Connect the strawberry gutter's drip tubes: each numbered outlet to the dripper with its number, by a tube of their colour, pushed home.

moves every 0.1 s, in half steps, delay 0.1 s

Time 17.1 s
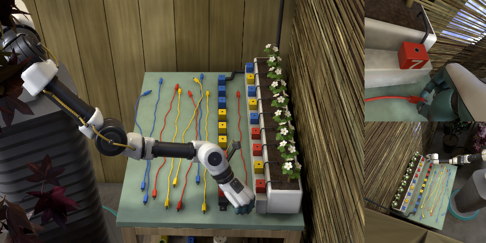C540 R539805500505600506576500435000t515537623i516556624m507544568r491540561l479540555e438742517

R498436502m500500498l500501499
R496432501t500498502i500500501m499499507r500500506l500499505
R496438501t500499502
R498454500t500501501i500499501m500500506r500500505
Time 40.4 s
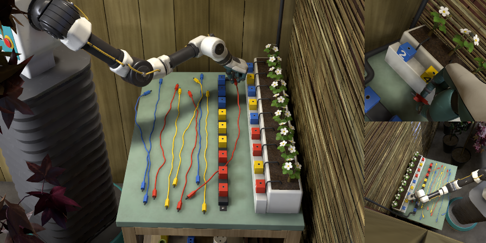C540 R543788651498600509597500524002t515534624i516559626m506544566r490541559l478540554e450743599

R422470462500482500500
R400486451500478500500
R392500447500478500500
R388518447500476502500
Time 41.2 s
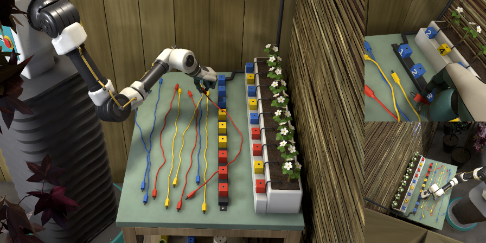C540 R507790632496600508586499551002t515534624i516559626m506544566r490541559l478540554e428752558

R429558467500480500500
R455554481500486500500
R475546491
R492534498500498502500
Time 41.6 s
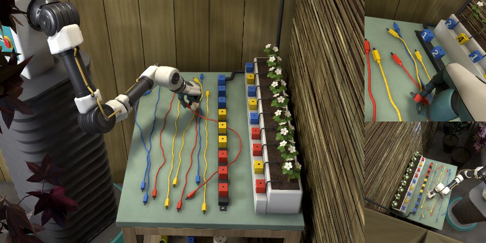C540 R494801626495600507580500560002t515534624i516559626m506544566r490541559l478540554e420753551

R498526502
R500518502
R500512502
hold
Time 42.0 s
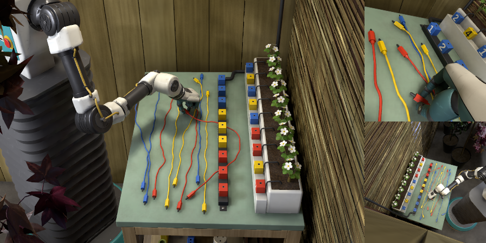C540 R494807626494600507579500561002t515534624i516559626m506544566r490541559l478540554e419754553

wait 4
R500498502
hold
hold
R500498502t501504499i500496499
Rt500501500i500499500
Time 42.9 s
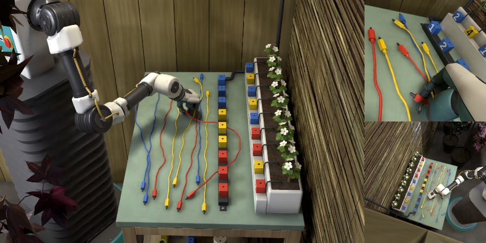C540 R494807626495600507579500561002t515534624i516559626m506544566r490541559l478540554e419754553

Rt500499500i500501500
R500496502t500497500i500503500
Rt500496500i499504500
hold
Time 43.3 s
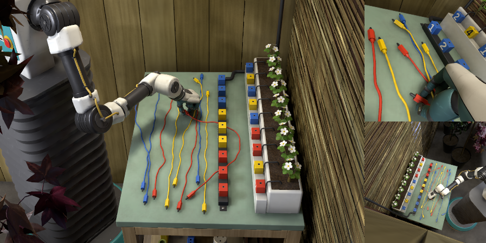C540 R494807626494600507579500561006t515532624i516561626m506544566r490541559l478540554e419754553

Ri499503500m500499503r500500502l500500502
Rm500498504r500499505l501498503
Rm500498504
Rm500500502r500499504l500499502
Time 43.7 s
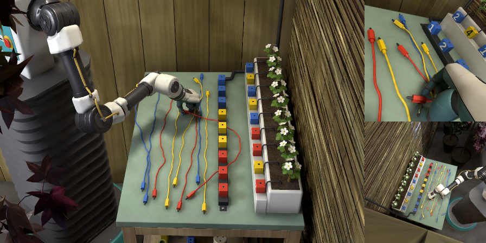C540 R494807626494600507580500561009t515530624i515564626m506542569r491540563l479539557e419754553

Rm500500502l500500502
hold
R498494502m500500502
R498484502m500501502l500501501
R500472502
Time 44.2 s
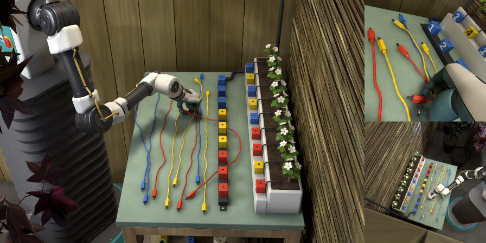C540 R494807626494600507580500561009t515529624i515565626m507542572r491540565l479539559e419753553

R500452502
R500440502m500501501
R500442502
R498458502
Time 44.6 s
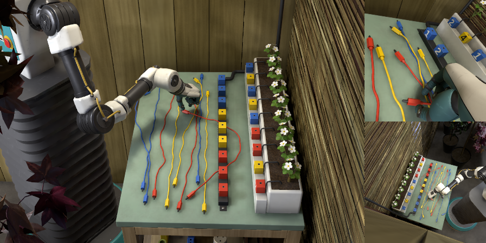C540 R494798626495600507580500561010t515529624i515565626m507543574r491540565l479539560e423751549

R498476502
hold
hold
hold
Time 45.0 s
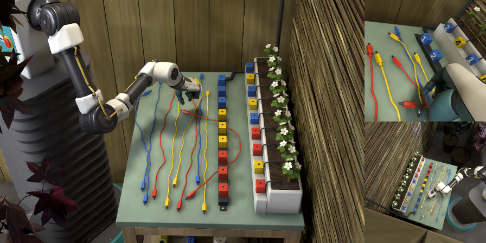C540 R494794626495600507580500561010t515529624i515565626m507543574r491540565l479539560e424750548

Rt500498501i500502500
Rt500490502i499512502
Rt500476502i499527501
Rt500466499i500534498
Rt500470497i501527496
hold
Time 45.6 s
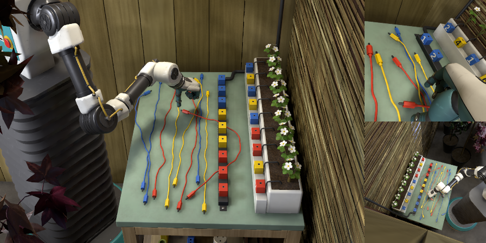C540 R494794626495600507579500561056t515500626i514597626m507543574r491540565l479539560e424750548

hold
hold
hold
R502498500502490500500t500514501i500488501
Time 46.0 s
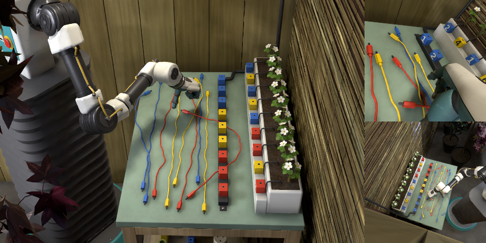C540 R494794626494600507579500561071t515488623i515605624m507543574r491540565l479539560e424750548

R509498498505478503500t501516500
R516506493507462507500t500513498i500488499
R520514490508452510500t500509493i500488488
R518514493509456508500t501511485i501486483
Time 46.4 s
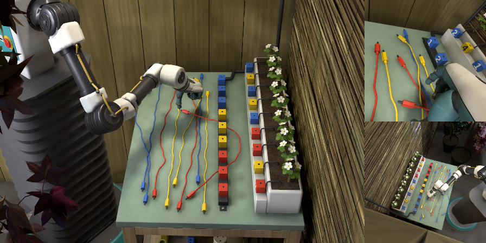C540 R496795625488599509564501577044t515506621i515586622m507543574r491540565l479539560e433742542

R511510498509468506500t501510486i501490486
R502504502t501510490i501491494
R500500502502494502500t501510496i501490499
Ri501494499
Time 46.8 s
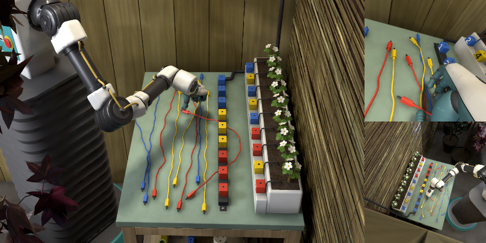C540 R498797624484598511552499586022t517520607i517571608m507543574r491540565l479539560e438739541

Rt500503499i501495499
hold
Ri500498500
Rt501502500
R498500502t501503500
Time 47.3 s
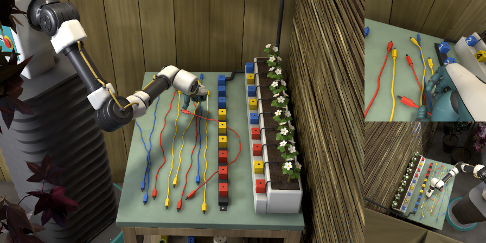C540 R498797624484598510552499586017t517524606i517567607m507543574r491540565l479539560e438739541

Rt500501500i500498500
Rt500505499i501493498m500500498r499501498l500500498
Rt500502500i500498500m499500500r499500500l500499500
Ri500503501m500500501r500500501l500500501
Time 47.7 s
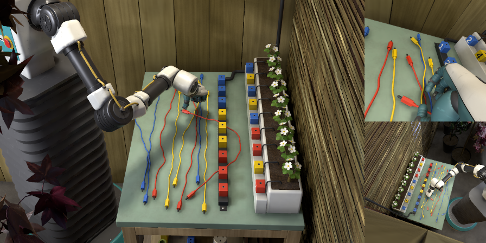C540 R498798624484598510552499586010t517528606i518562607m507543573r490540564l479539559e438739541

Rt500499501
R495504503
R493516505
R486532507
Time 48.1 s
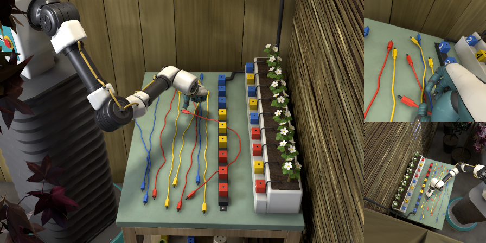C540 R497798624484598510552499586013t517528607i518567608m507543574r490540566l478539560e437740542

R482548511
R481554512498500500500
R488546510
R495530505
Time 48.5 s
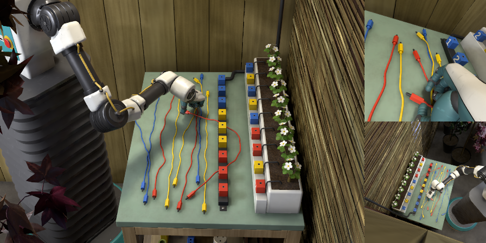C540 R494808626484598510552500586013t517528607i518567608m507543574r490540566l478539560e431747548

R498520500
R500510500
hold
hold
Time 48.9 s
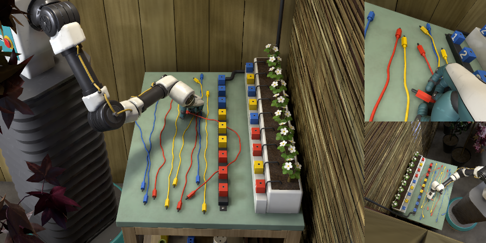C540 R494812626484598510551500586013t517528607i518567608m507543574r490540566l478539560e431748550

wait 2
Rt500505500i500495500
hold
Ri500495500
Ri501495500
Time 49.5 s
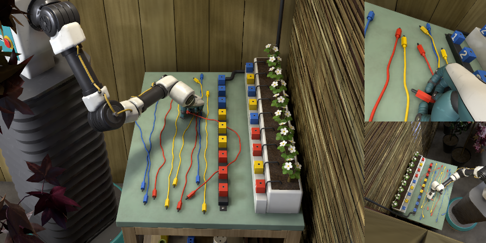C540 R494812626484598510552500586007t517532607i518563608m507543574r490540566l478539560e430748550

Rt500501500i501495500
Rt500502500i501495500
Rt501502498i501496498m500500499l501500499
Rt502512493i502489492m500500497r500500498l501500498
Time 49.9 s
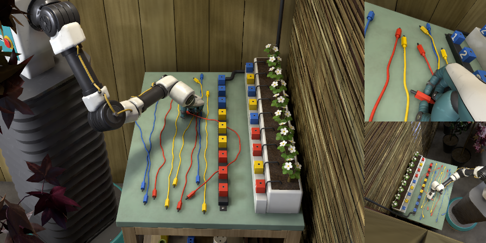C540 R494812626484598510552500586004t517533607i519558609m507543574r490540566l478539560e431748550

Rt503520487i504482486r500500497l501500497
Rt503521487i504482487m500500497r500500497
Rt502522487i504480487m500500497r500500497l500500497
R498494502m500500497r500500497
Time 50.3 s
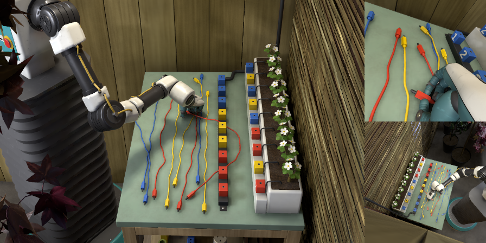C540 R494812626484598510552500586000t518535605i519557607m507543571r490540563l479539557e431748550

R498488502m500500497r500500497l500500498
R500480502i504479485m500500497r500500497l500501498
R502468500
R505454497m500500497r500501498l500501498
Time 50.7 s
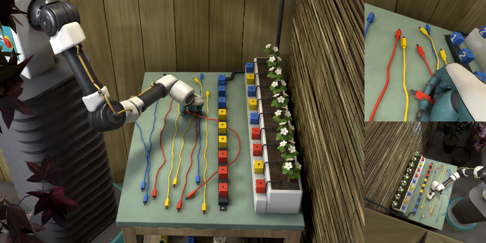C540 R494810626484598510552500586000t518535606i519557608m507544567r490540559l479540554e432747548

R509442496
R509448496
R507462497m500501498r499501499l500501498
R502480498
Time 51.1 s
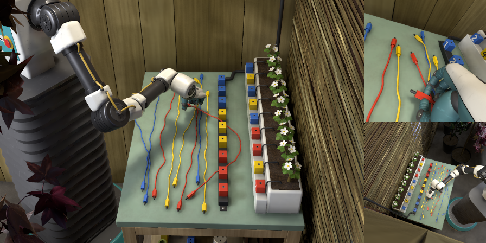C540 R496800625484598510552500586000t518535606i519557608m507544564r491541558l478541552e436741543

hold
Ri504479484r500501499
hold
hold
R502482500495500493500
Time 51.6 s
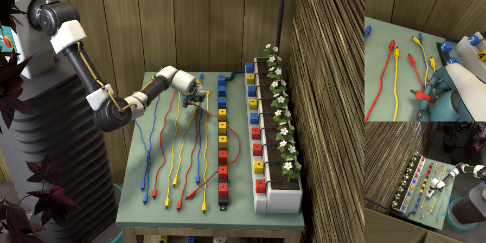C540 R496799625484598510552500586000t518535606i519557608m507545563r490542556l478542551e437741542

R506464499489502483500
R519440498478502467500
R533426497470502455500
R550422494465502450500
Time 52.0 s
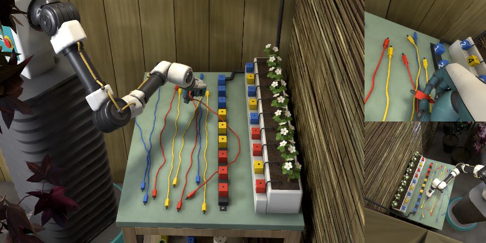C540 R501789623503600497553501585000t518535606i519557608m507545563r490542556l478542551e436741542

R566428489464504448500
R577440485464504448500
R583450484464502448500
R587460485464502448500
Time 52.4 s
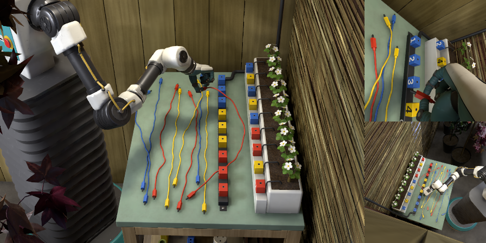C540 R517776620537589474555502583000t518535606i519557608m507545563r490542556l478542551e435748553

R585470485465502450500
R568480487472502459500
R547488491479500471500
R523494497489500483500
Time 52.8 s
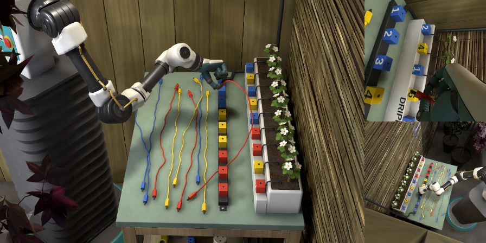C540 R532771616558569458557502582000t518535606i519557608m507545563r490542556l478542551e435751563

hold
hold
hold
B499499500
B494495500
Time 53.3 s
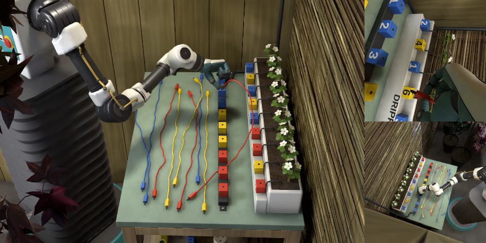C540 R533771616560567457557502582000t518535606i519557608m507545563r490542556l478542551e434752564

B488489500
R499496496 B481482500
Rt502520487i504479483r500501500 B475478499
B471474499
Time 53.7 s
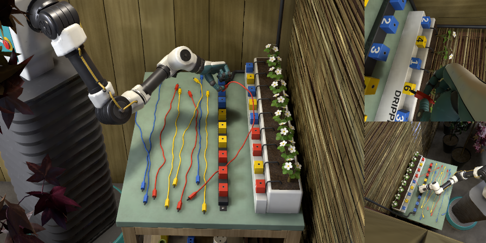C540 R533771609560567456557502582000t518535606i519557608m507545563r490542556l478542551e435751554

B469472500
B468471500
B469472500
B471473499
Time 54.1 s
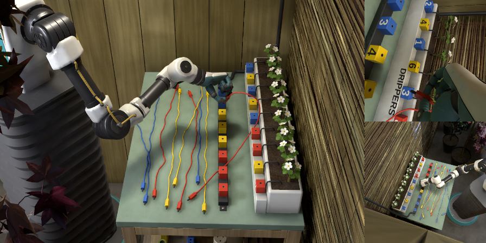C540 R533771591560567457557502582001t518535606i519557608m507545563r490543556l478542551e434752537

B475477499
B480482500
B486487500
B492493500
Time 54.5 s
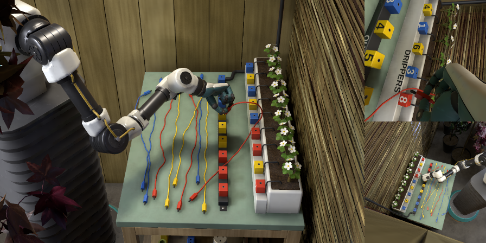C540 R533771577560567457557502582001t518535606i519557608m507545563r490543556l478542551e435752525

hold
hold
hold
hold
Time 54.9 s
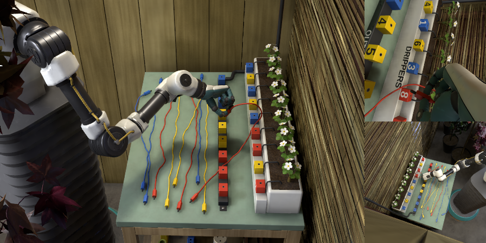C540 R533771577560567456557502582001t518535606i519557608m507545563r490543556l478542551e434752525

hold
hold
hold
hold
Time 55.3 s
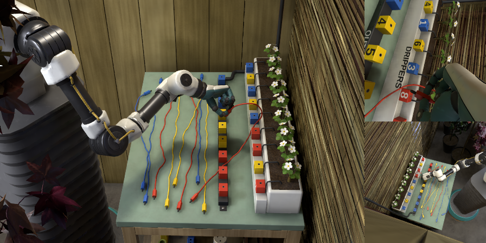C540 R533771576560567456557502582001t518535606i519557608m507545563r490543556l478542551e435752524

hold
hold
R498496518507498497500
R500496539517496495500
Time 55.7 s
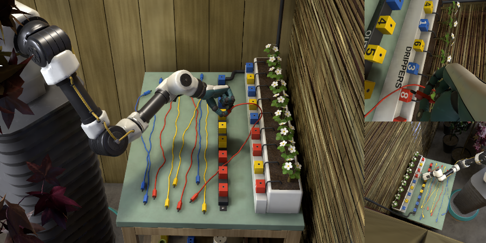C540 R533771576560567457557502582001t518535606i519557608m507545563r490543556l478542551e434752525

R500494571530494494500
R497490595538490491500
R488482612541486488500t503520488i505478482
R480476608538482485500
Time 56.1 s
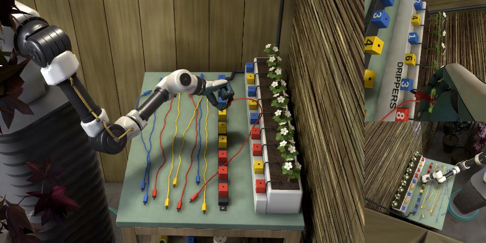C540 R533770592565571474552482583001t518535606i519557608m507545563r490543556l478542551e431755534

R472474590526482483500
R470476557508486479500
R487490505484498476500
R511508457467510479500
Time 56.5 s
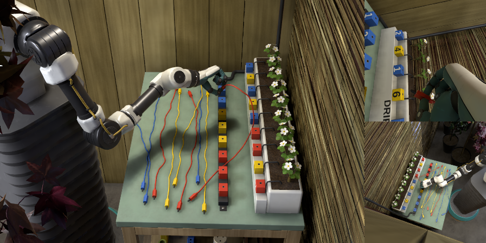C540 R529766608576565491540465585001t518535606i518557608m507545563r490543556l478542551e425758541

R538522422459522482500
R555524409460528484500
R566522407462530484500
R570516408463528482500
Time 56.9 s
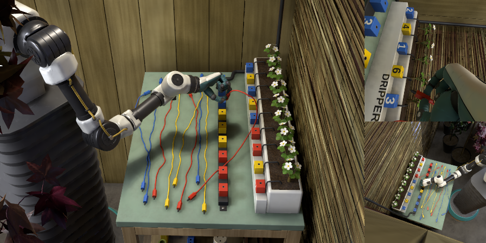C540 R537770592579549464550482585001t518535606i518557608m507545563r490543556l478542551e430756537

R573516413464522478500
R569518422464514478500
R555516442469506483500
R538512463476502489500
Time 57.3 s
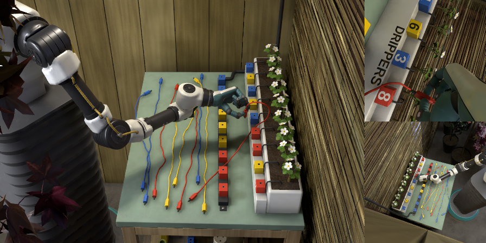C540 R552773574578526443560496580001t518535606i518557608m507545563r490543556l478542551e438752534

R518504483487498493500
hold
hold
hold
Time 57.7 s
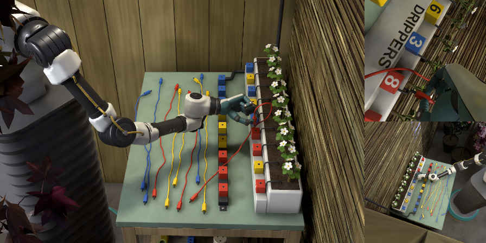C540 R556774571579519442559500581001t518535606i518557608m507545563r490543556l478542551e440751534

hold
hold
Rt502520489
R498494500
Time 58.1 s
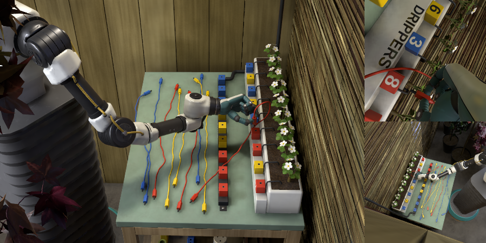C540 R556774571579519442559500581001t518535606i518557608m507545563r490543556l478542551e440751534

hold
hold
hold
hold
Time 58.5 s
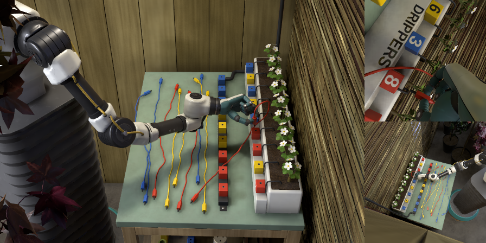C540 R556774570579519442559500581001t518535606i518557608m507545563r490543556l478542551e440751534

hold
hold
hold
R502500500501502504500
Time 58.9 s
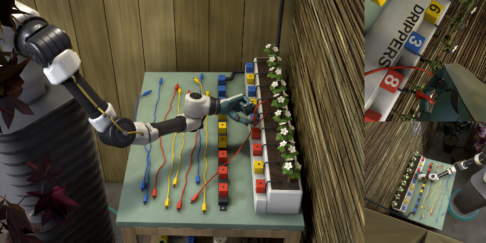C540 R556774571579519442559500581001t518535606i518557608m507545563r490543556l478542551e440751534

R504504501500502508500
R506510501500500508500
R504516501500500508500
R504518501
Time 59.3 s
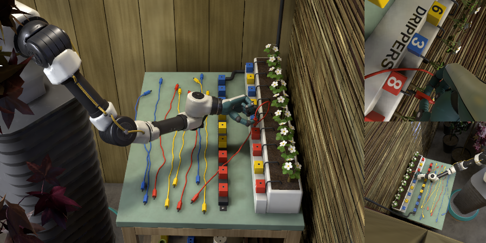C540 R557777570578523441560503580001t518535606i518557608m507545563r490543556l478542551e441750535

R500516502502500502500
R498514500
R496510499
R498506500
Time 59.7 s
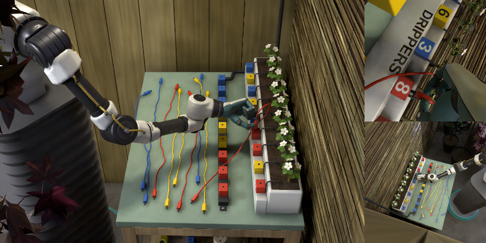C540 R557780571577524442560503580001t518535606i518557608m507545563r490543556l478542551e441750536

R496506499
hold
hold
R496504499
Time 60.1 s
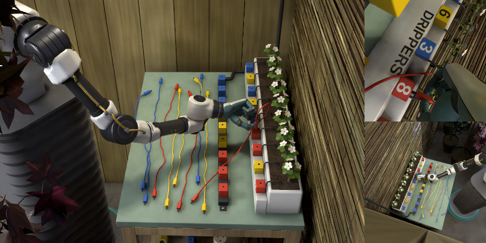C540 R557780571578524442560502580001t518535606i518557608m507545563r490543556l478542551e442750537

hold
hold
hold
R496504499
R496506499
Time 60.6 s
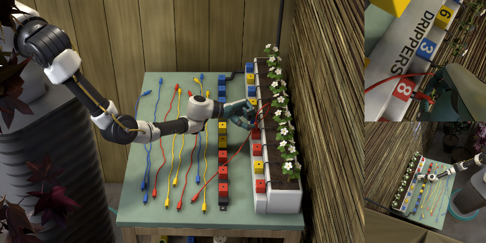C540 R557781571577524442560502580001t518535606i518557608m507545563r490543556l478542551e442750537

R494512499502500500500
R495516497
R495520497504500501500
R495522497
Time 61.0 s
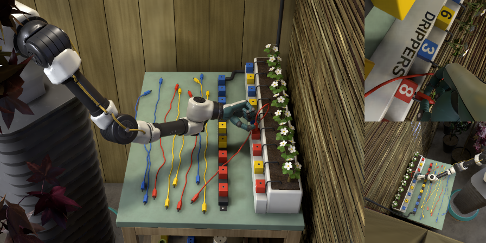C540 R557782571578525442560501580001t517535606i518557608m507545563r490543556l478542551e442750537

R495522495502500502500
R495520495502500502500
hold
Rt504521486i505479484
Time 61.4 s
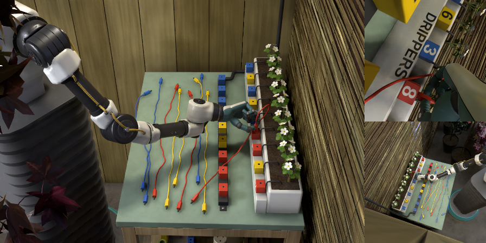C540 R557783571578526443559499580001t516535606i518557608m507545563r490543556l478542551e442750537

hold
hold
R495510497t503511494i503488493
R496506499t501500500i500499500
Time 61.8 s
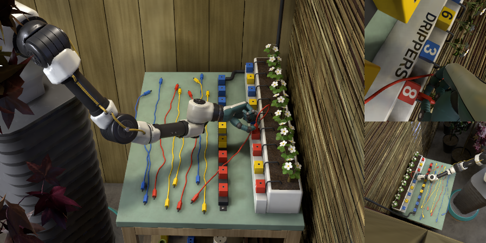C540 R557783570578526443559499580001t515535606i520558609m507545563r490543556l478542551e442750537

R496500501t500497500i498501499
R493494503t500495501i496503499
R486482509t500491502i499509499m500499503r500499502l500499501
R474476517498502500500t501495500i498509499m500499506r500498504l501497503
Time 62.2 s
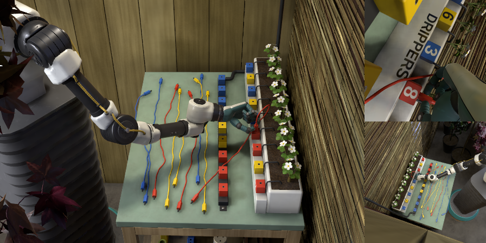C540 R557783571577527442560500580009t515530607i518562608m507544563r490543557l478542551e441751537

R456470526495504503500i499505499m500500506r500499503l501498505
R444464525492508509500m500500506r500499506
R437466508486516520500t501500500m499500505l500500502
R434474483477522532500m499500504r500499505l500500503
